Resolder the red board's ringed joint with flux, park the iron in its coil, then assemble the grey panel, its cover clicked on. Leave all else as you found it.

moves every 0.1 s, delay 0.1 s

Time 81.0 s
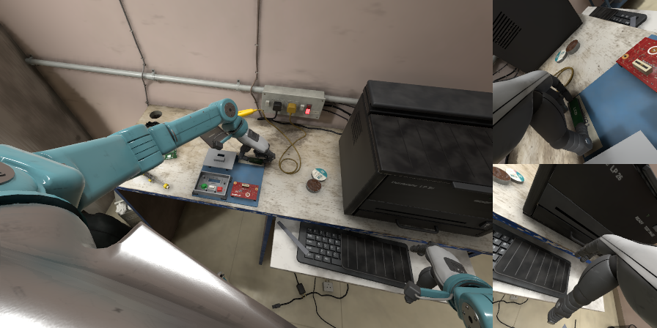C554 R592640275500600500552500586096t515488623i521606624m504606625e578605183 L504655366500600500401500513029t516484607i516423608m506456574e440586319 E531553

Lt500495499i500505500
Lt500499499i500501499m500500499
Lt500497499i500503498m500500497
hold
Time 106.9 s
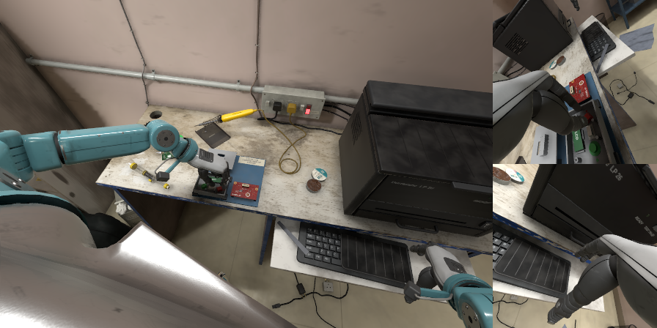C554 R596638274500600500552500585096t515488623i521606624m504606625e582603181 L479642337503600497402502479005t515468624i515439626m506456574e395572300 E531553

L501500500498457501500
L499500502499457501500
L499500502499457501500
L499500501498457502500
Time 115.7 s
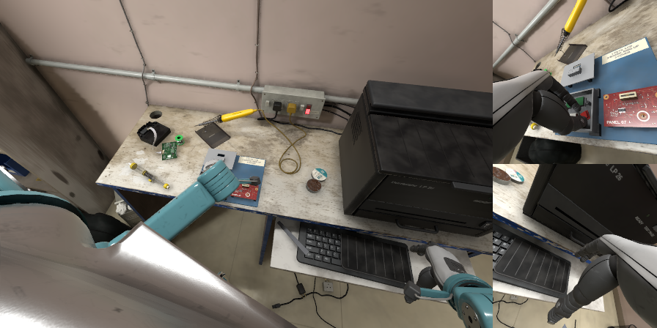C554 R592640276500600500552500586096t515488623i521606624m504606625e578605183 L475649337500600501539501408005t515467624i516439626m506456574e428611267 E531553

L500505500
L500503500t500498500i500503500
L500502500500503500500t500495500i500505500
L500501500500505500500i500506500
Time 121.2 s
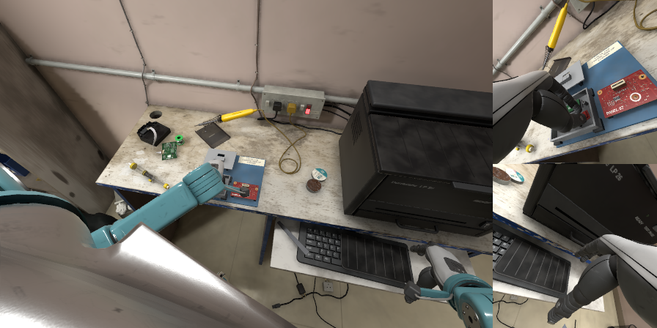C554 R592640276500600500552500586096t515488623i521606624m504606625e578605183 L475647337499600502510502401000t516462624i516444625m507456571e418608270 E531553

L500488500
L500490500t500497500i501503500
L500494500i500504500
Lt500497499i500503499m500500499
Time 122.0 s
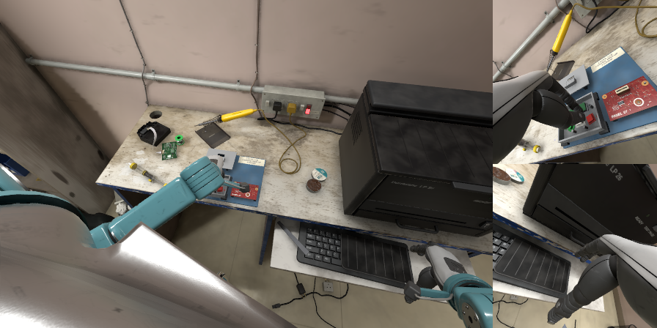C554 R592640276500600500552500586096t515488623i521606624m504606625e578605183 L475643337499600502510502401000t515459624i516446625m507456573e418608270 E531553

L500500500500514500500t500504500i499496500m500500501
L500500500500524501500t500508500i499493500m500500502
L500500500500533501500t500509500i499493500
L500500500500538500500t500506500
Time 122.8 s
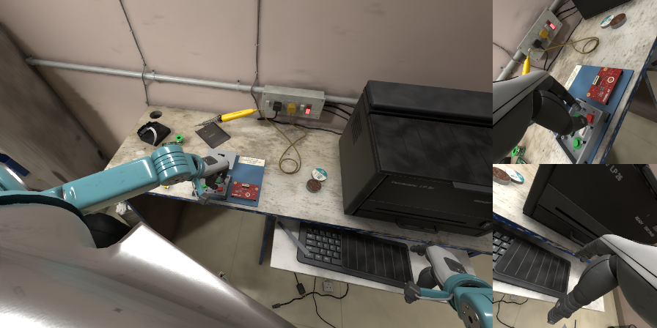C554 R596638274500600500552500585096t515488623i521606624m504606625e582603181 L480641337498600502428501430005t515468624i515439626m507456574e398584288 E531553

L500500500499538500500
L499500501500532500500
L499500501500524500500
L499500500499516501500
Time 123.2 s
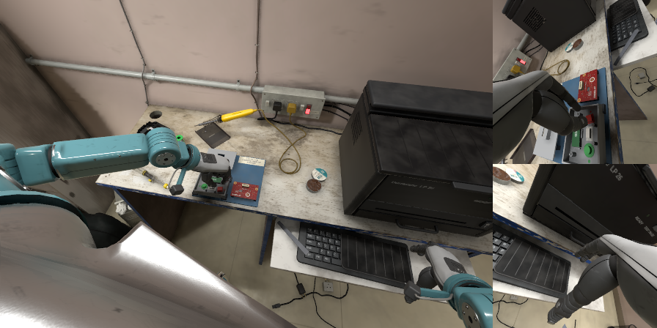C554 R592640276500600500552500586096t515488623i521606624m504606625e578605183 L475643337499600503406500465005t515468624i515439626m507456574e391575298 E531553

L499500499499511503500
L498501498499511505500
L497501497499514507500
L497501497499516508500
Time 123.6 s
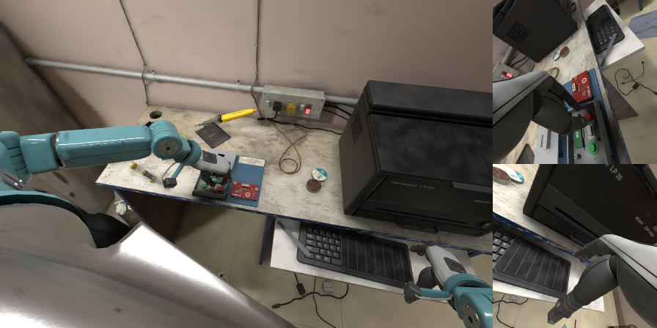C554 R592640276500600500552500586096t515488623i521606624m504606625e578605183 L474643337493600502401493486005t515468624i515439626m507456574e393572303 E531553

L497501497499516509500
L497502497498515509500
L497502497498515509500
L498501497499513507500
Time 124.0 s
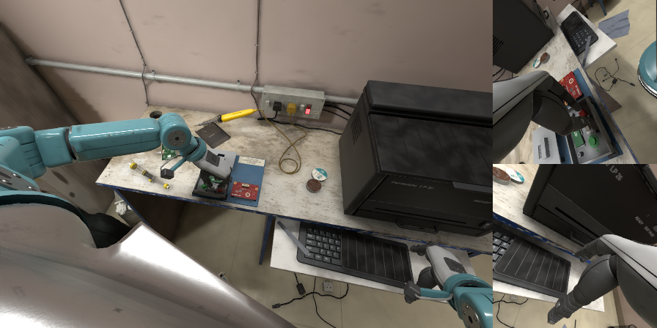C554 R592640276500600500552500586096t515488623i521606624m504606625e578605183 L473644335482598503402482506005t515468624i515439626m507456574e396573306 E531553

L498500498500510505500
L499500499500506503500
hold
L500500500
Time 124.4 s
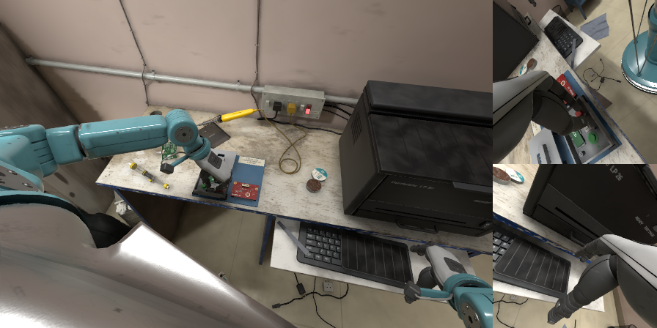C554 R596638274500600500552500585096t515488623i521606624m504606625e582603181 L476642334476597505405476520005t515468624i515439626m507456574e403573309 E531553

hold
hold
L500504500
L500508500
L500511500
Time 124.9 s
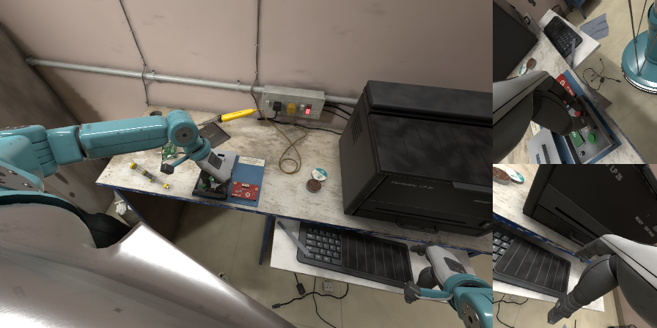C554 R592640276500600500552500586096t515488623i521606624m504606625e578605183 L472645335476597505405476519005t515468624i515439626m507456574e399575308 E531553

L499511500
L499509499
L500506500
L501503501
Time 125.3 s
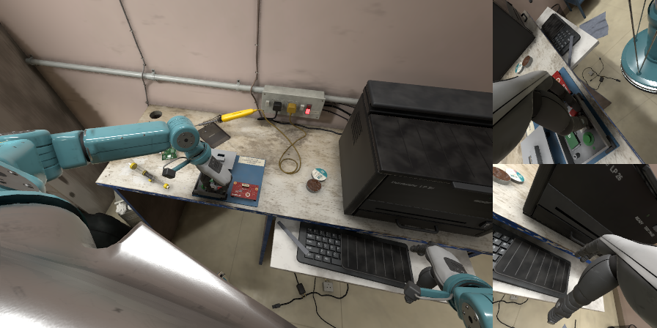C554 R592640276500600500552500586096t515488623i521606624m504606625e578605183 L471649335476597505405476519005t515468624i515439626m507456574e400577308 E531553

L501501503
L500500503i500499500
L500500503
L500499503i500498500
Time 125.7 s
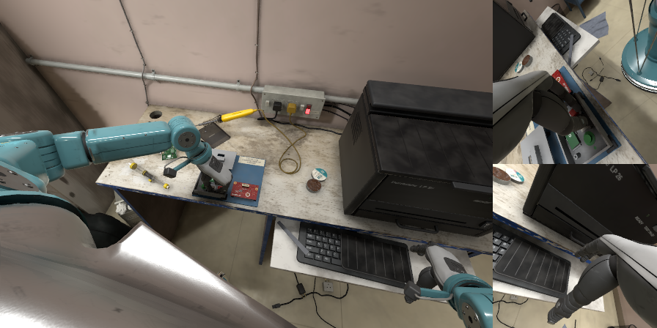C554 R596638274500600500552500585096t515488623i521606624m504606625e582603181 L476647335476597505405476520005t515468624i516439625m507456574e405575308 E531553

L501498502
L501497502
L501497503
L500497503
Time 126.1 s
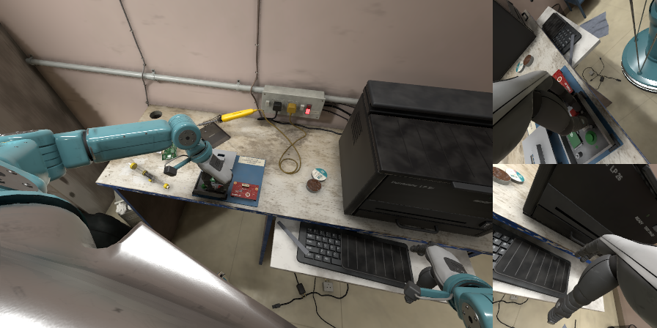C554 R596638274500600500552500585096t515488623i521606624m504606625e582603181 L476646336476597505405476520005t515468624i516439625m507456574e405575308 E531553

L500497504i499498501
L500497504
L500498504
L500500503
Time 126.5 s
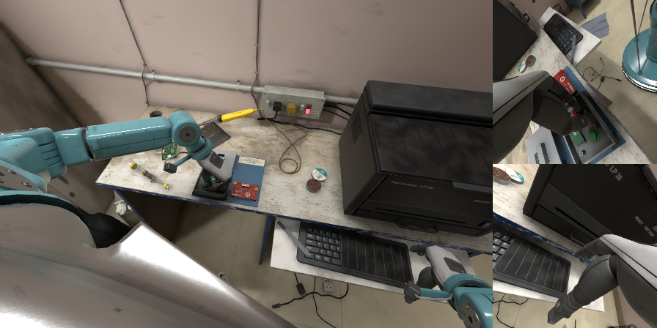C554 R596638274500600500552500585096t515488623i521606624m504606625e582603181 L477645337477597505405476520005t515468624i516439625m507456574e405575309 E531553

L500501502
Li498497500
hold
hold
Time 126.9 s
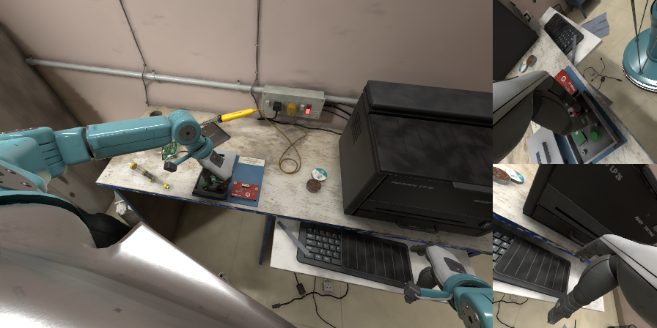C554 R596638274500600500552500585096t515488623i521606624m504606625e582603181 L477645337477597505405476520005t515468624i516440625m507456574e405575309 E531553

Li498496501
hold
hold
hold
hold
Li498496501
Li498495501
hold
hold
hold
hold
hold
Li498494501
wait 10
Li498494501
hold
hold
hold
hold
hold
hold
Li498493501
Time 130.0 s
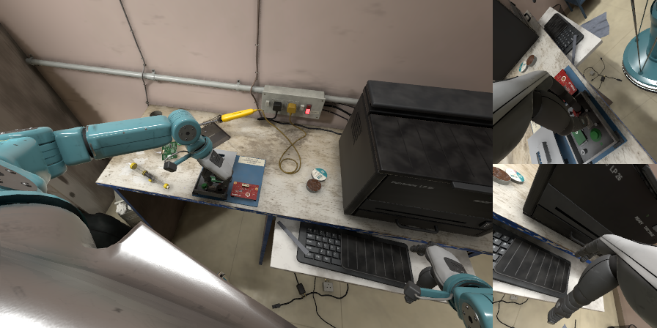C554 R596638274500600500552500585096t515488623i521606624m504606625e582603181 L477644337477597505405476520005t515468624i515439625m507456574e405575309 E531553

hold
Li498493502
hold
hold
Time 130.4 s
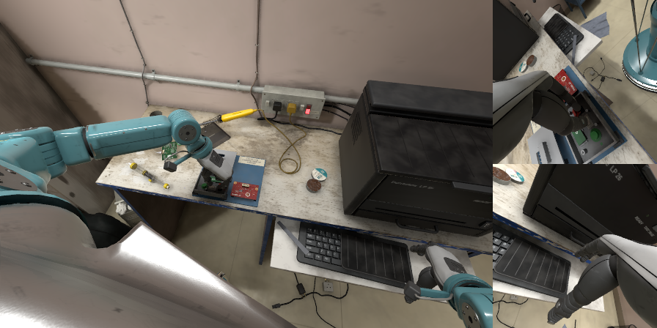C554 R596638274500600500552500585096t515488623i521606624m504606625e582603181 L477644337477597505405476520006t515468624i515438626m507456574e405575309 E531553

Li498494501
hold
hold
hold
hold
hold
hold
hold
Li498494500
hold
hold
hold
hold
hold
hold
Li498496501
hold
hold
hold
Li499496501
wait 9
L500502502
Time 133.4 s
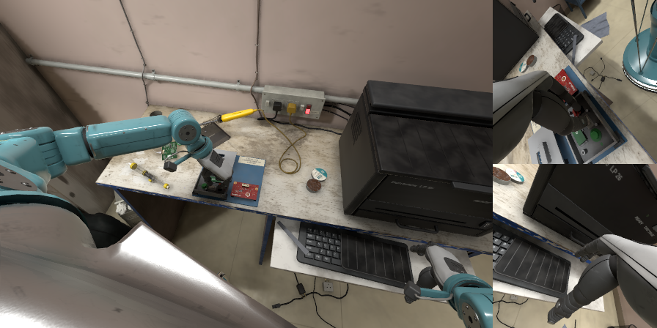C554 R596638274500600500552500585096t515488623i521606624m504606625e582603181 L477644337477597505405476520006t515468624i515438625m507456574e405575309 E531553

L500502503
L500501504
L500501504
L500501503i499499500
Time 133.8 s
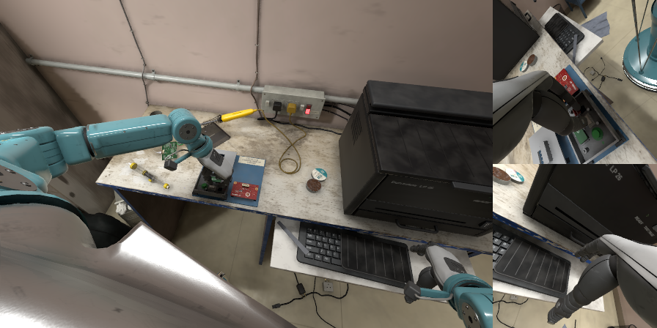C554 R596638274500600500552500585096t515488623i521606624m504606625e582603181 L477645339477597505405476520007t515468624i515436626m507456574e406575309 E531553

L500499503i500502500
L500499504
L500499504i500502500
L500499503
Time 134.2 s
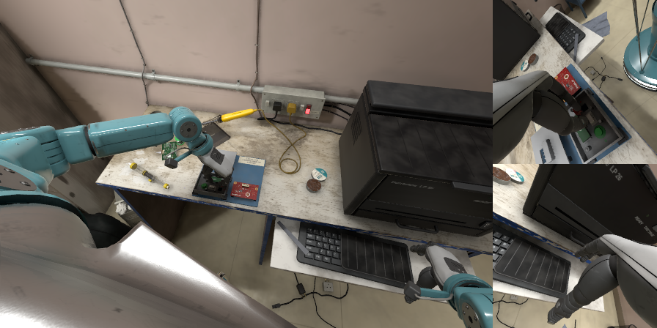C554 R596638274500600500552500585096t515488623i521606624m504606625e582603181 L477644339477597505405476520006t515468624i515438626m507456574e406575310 E531553

L500500503
L501500503
hold
L501499502
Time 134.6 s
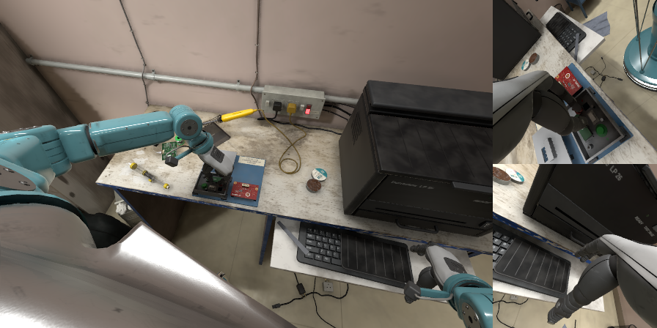C554 R596638274500600500552500585096t515488623i521606624m504606625e582603181 L477643340476597505405476520005t515468624i516440625m507456574e407575310 E531553

L500498503
L498496505499500496500i499498500
L497495507498499492500
L496495507498499490500i500499500
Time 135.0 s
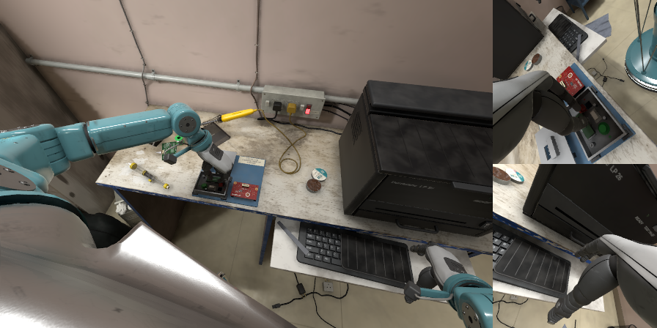C554 R592640276500600500552500586096t515488623i521606624m504606625e578605183 L472644342480598504404480519006t515468624i515439626m507456574e402576310 E531553

L496497506498500491500
L497498504
L499499502500500498500
hold
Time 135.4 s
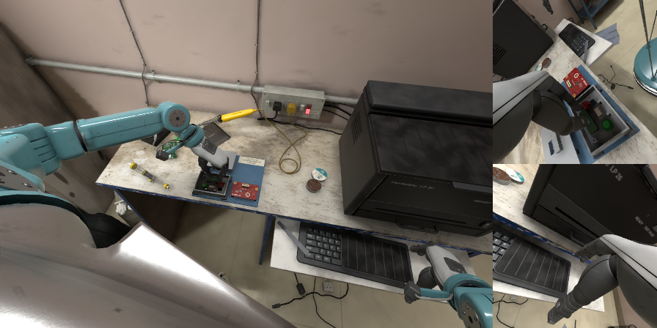C554 R592640276500600500552500586096t515488623i521606624m504606625e578605183 L471643344490599502402490519006t515468624i515438626m507456574e399575309 E531553

hold
hold
L500501498503500499500t500498499i500503499
L501501496506500497500t501494498i501507498m500500499
L501501494510499495500t500499500i500502500m499500500
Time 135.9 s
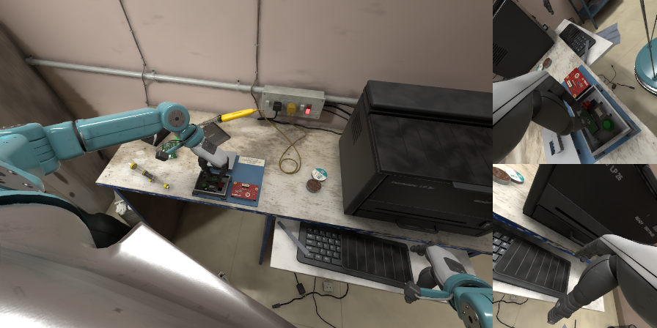C554 R592640276500600500552500586096t515488623i521606624m504606625e578605183 L472643344491600505402491518004t515467624i516440625m507456574e398574307 E531553

L501501493514499493500t500497499i500503499m500500499
L501502492515499492500t501494499i501505498m500500497
L501502492515500492500t500502501i500497501m500500501
L502502492515500492500
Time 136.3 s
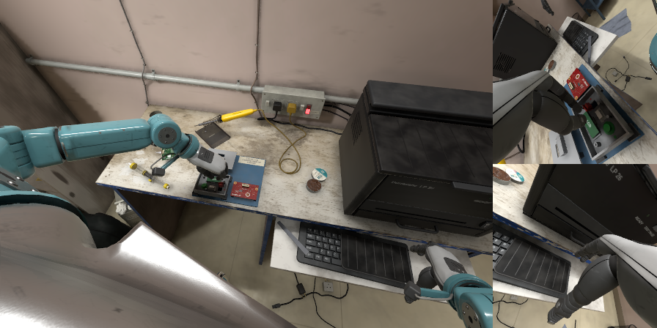C554 R592640276500600500552500586096t515488623i521606624m504606625e578605183 L472643342499598521401496516000t515463623i516444624m506456572e392571304 E531553

L502502491516499492500
L502502491516499492500
L503502491515500493500
L503503492512500494500
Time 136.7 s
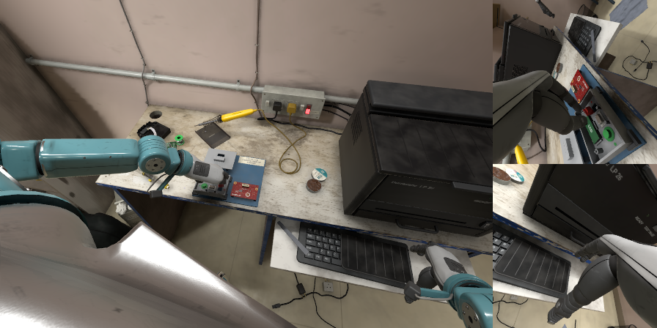C554 R592640276500600500552500586096t515488623i521606624m504606625e578605183 L474644339510590543401504515004t515466624i516440626m506456574e387570297 E531553

L502504493509499495500
L501505494506499497500
L500504496
L500502498
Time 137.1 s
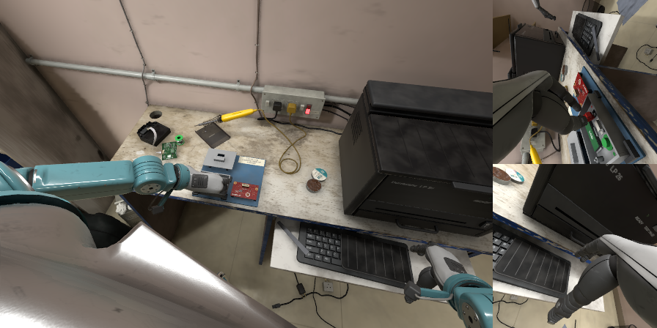C554 R592640276500600500552500586096t515488623i521606624m504606625e578605183 L475645337516582554402508515004t515467624i516440626m506456574e385576288 E531553

hold
hold
hold
L501502501500498500500
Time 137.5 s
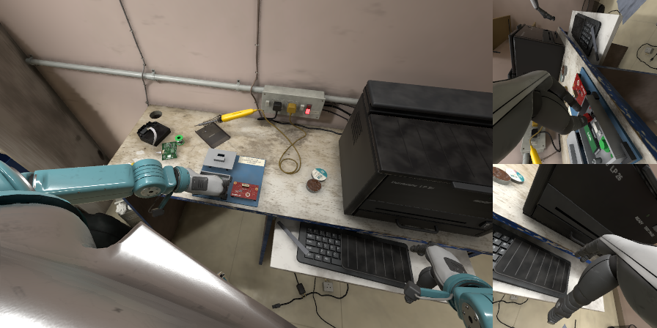C554 R592640276500600500552500586096t515488623i521606624m504606625e578605183 L475646336516582555402508515004t515467624i516440626m506456574e385576287 E531553

L502504502500496500500
L502505503500494501500
L501505504500494501500
L501505503500495500500
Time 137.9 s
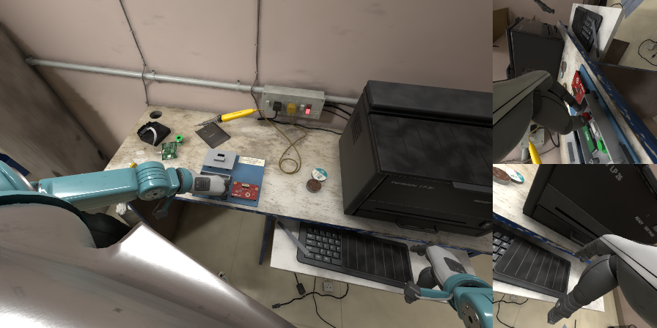C554 R592640276500600500552500586096t515488623i521606624m504606625e578605183 L475648337511582556401508508004t515467624i516440626m506456574e388582282 E531553

L501505503
L501504503
Lt500497500i500503500
L501502502500498501500t500495500i500504500
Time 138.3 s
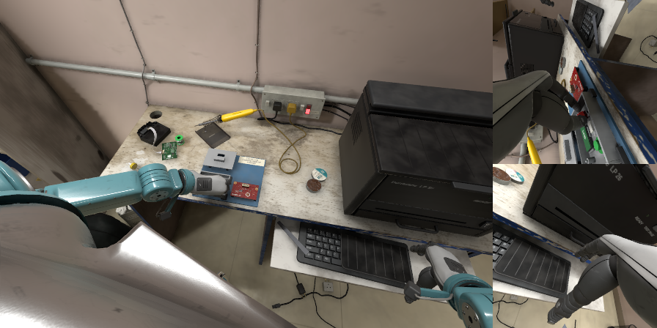C554 R596638274500600500552500585096t515488623i521606624m504606625e582603181 L480647338511582556401508507002t515466624i516441625m506456574e393582282 E531553

L501502501500496502500i500505500
Lt500499499i500502499
Lt501495498i501505498m500500498
Lt501491497i502509497m500500497
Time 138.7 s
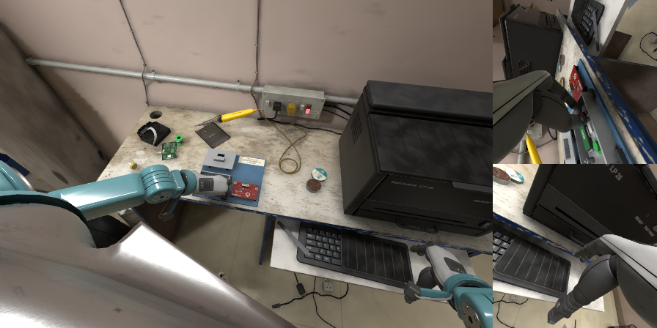C554 R596638274500600500552500585096t515488623i521606624m504606625e582603181 L480647338507582557400506504000t515465624i516443626m506456574e394585279 E531553

L500501501t500492498i501507498m500500497
Lt500492498m500500497
Lt500495498i500505498m500500497
Li501505498m500500497
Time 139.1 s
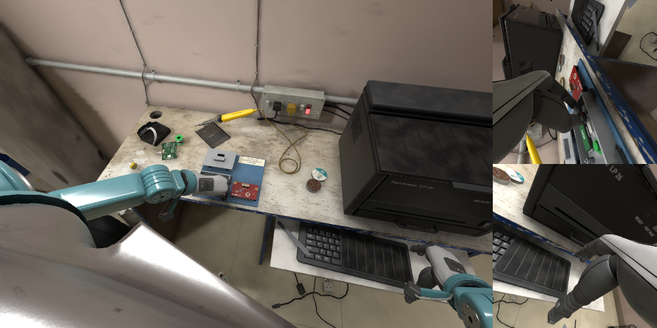C554 R596638274500600500552500585096t515488623i521606624m504606625e582603181 L480647338507582557400507504000t515463624i516444625m506456570e394585279 E531553

Lm500500497
hold
hold
L499499501
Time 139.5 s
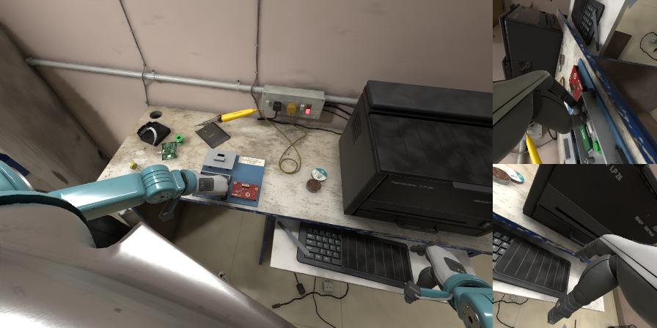C554 R596638274500600500552500585096t515488623i521606624m504606625e582603181 L480647338507582557400507504000t515464624i516444625m506456567e394585279 E531553

L499497500
L499494499
L500491499499499500500i500503499m500500499
L500489498498498499500t500498500m500500498
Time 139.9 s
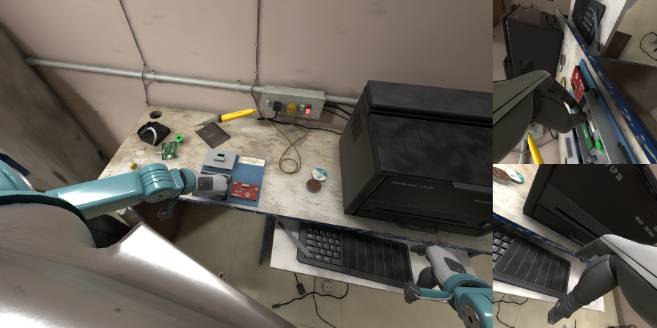C554 R592640276500600500552500586096t515488623i521606624m504606625e578605183 L475647338507582557400506502000t515461623i517446624m506456567e390586279 E531553

L500489498497497498500
L499492499495493495500
L500496500493490493500t500496499m500499499
L500499501491488492500i500503499m500499498
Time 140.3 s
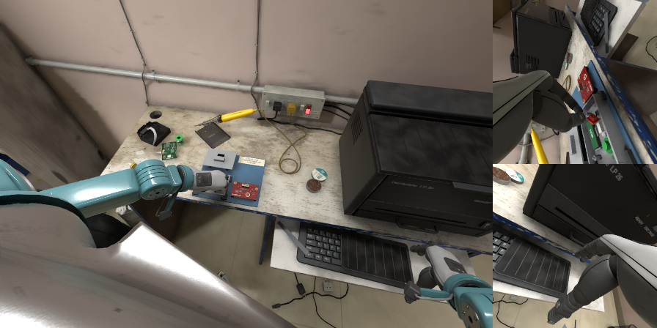C554 R592640276500600500552500586096t515488623i521606624m504606625e578605183 L475644338507586551401513492000t515460623i517448624m506456565e389586276 E531553

L500500501490487492500t500502501i500497501m500501509
L499500501490487491500t500499502i500500502
L499499502490487491500t500499501
L499499502490487491500t500496500i500504500
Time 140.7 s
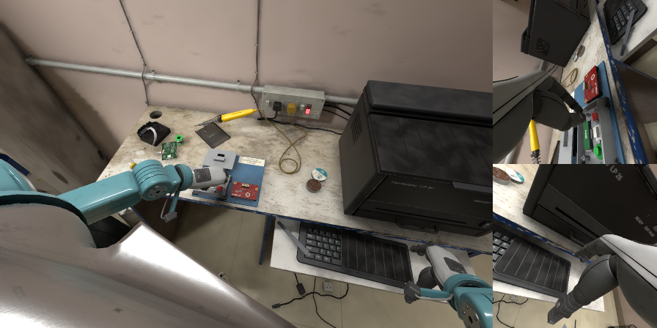C554 R592640276500600500552500586096t515488623i521606624m504606625e578605183 L475644338509591541406521474000t515461625i516445626m506457573e391589273 E531553

L499500501490487492500t500496499i500506498
L499500501492489493500t500492498i501509497m500500498
Lt500494498i501506498m500500497
Lt501495499m500500497
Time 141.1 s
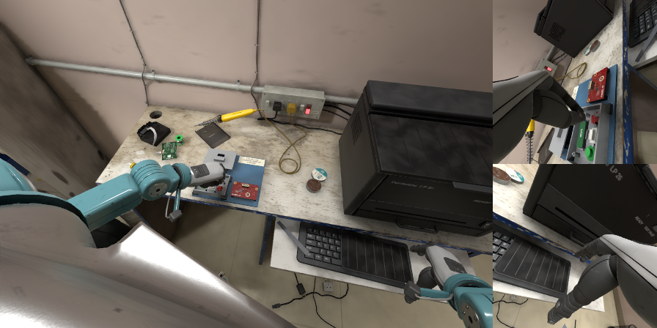C554 R596638274500600500552500585096t515488623i521606624m504606625e582603181 L480642337514594531414527457000t515459625i517448626m506457573e397591268 E531553

L500500500500500500500m500500497
L500500500499502501500t501498499i501503499
L499500499498505504500t500503499i500497500m500500501
L499500499496509507500t500508499i499491500m500500504
